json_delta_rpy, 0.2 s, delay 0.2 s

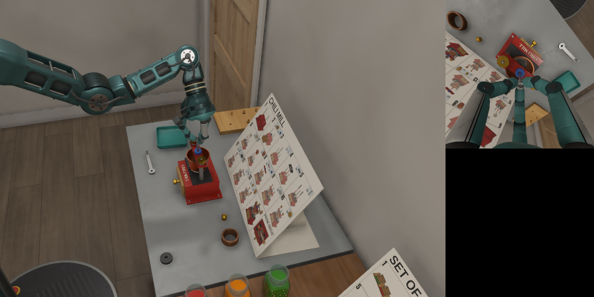R 584 -176 204, 0 0 -100, 16 99 0, 9, tips 0 -12 152, 12 7 152, -10 6 152. Base. Camera 73 -986 1025, 44 59 -67, 82 -58 3

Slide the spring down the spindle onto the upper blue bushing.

{"arm": {"position": {"x": 0.1, "y": -0.3, "z": -15.0}, "grip": 0.00}}
